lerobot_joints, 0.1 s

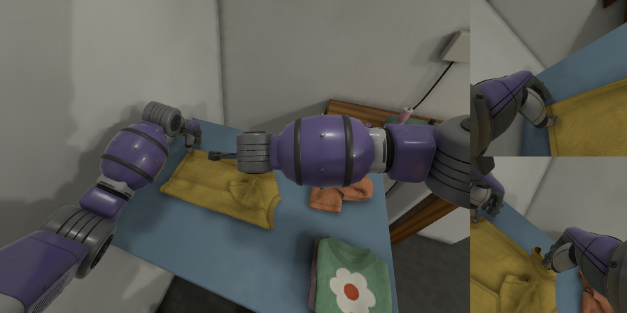R joints 101 18 -104 98 29 -77 101, 542 17 92, 14 0 -99, 99 -8 14, 0, tips 13 46 123, 22 47 125, 4 50 126, -12 47 122. L joints 56 20 -19 78 21 -68 11, 625 216 43, 0 0 -100, -100 6 0, 39, tips 15 -19 124, 21 -74 125, 4 -74 125, -13 -74 122. Torso joints 459. Base. Head 8 48. Camera 152 11 544, 66 9 -74, 14 -99 0
{"right_j1.pos": 101.0, "right_j2.pos": 17.6, "right_j3.pos": -104.5, "right_j4.pos": 98.2, "right_j5.pos": 29.4, "right_j6.pos": -77.5, "right_j7.pos": 100.6, "right_grip.pos": 0, "right_thumb_x.pos": 13.4, "right_thumb_y.pos": 45.8, "right_thumb_z.pos": 123.3, "right_index_x.pos": 21.8, "right_index_y.pos": 47.0, "right_index_z.pos": 124.6, "right_middle_x.pos": 3.7, "right_middle_y.pos": 50.4, "right_middle_z.pos": 125.5, "right_ring_x.pos": -12.1, "right_ring_y.pos": 47.4, "right_ring_z.pos": 121.9, "left_j1.pos": 56.1, "left_j2.pos": 20.2, "left_j3.pos": -19.4, "left_j4.pos": 77.6, "left_j5.pos": 21.1, "left_j6.pos": -68.0, "left_j7.pos": 10.9, "left_grip.pos": 41, "left_thumb_x.pos": 15.1, "left_thumb_y.pos": -19.5, "left_thumb_z.pos": 124.0, "left_index_x.pos": 21.0, "left_index_y.pos": -73.9, "left_index_z.pos": 125.3, "left_middle_x.pos": 4.3, "left_middle_y.pos": -73.8, "left_middle_z.pos": 124.9, "left_ring_x.pos": -12.6, "left_ring_y.pos": -73.9, "left_ring_z.pos": 121.6, "t1.pos": 458.8, "forward.pos": 0.0, "left.pos": 0.0, "turn_left.pos": 0.0, "pan.pos": 8.0, "tilt.pos": 47.9}

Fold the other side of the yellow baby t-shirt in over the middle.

{"right_j1.pos": 101.0, "right_j2.pos": 17.6, "right_j3.pos": -104.5, "right_j4.pos": 98.3, "right_j5.pos": 29.5, "right_j6.pos": -77.6, "right_j7.pos": 100.6, "right_grip.pos": 0, "right_thumb_x.pos": 21.3, "right_thumb_y.pos": 84.8, "right_thumb_z.pos": 97.2, "right_index_x.pos": 17.5, "right_index_y.pos": 23.6, "right_index_z.pos": 111.1, "right_middle_x.pos": 5.0, "right_middle_y.pos": 36.0, "right_middle_z.pos": 117.4, "right_ring_x.pos": -12.1, "right_ring_y.pos": 47.8, "right_ring_z.pos": 121.5, "left_j1.pos": 56.2, "left_j2.pos": 20.1, "left_j3.pos": -19.4, "left_j4.pos": 77.2, "left_j5.pos": 21.1, "left_j6.pos": -67.8, "left_j7.pos": 10.8, "left_grip.pos": 41, "left_thumb_x.pos": 15.2, "left_thumb_y.pos": -19.0, "left_thumb_z.pos": 123.8, "left_index_x.pos": 21.0, "left_index_y.pos": -74.5, "left_index_z.pos": 124.5, "left_middle_x.pos": 4.2, "left_middle_y.pos": -74.5, "left_middle_z.pos": 125.5, "left_ring_x.pos": -12.6, "left_ring_y.pos": -73.9, "left_ring_z.pos": 121.6, "t1.pos": 458.8, "forward.pos": -0.2, "left.pos": -0.1, "turn_left.pos": 0.0, "pan.pos": 8.0, "tilt.pos": 47.9}
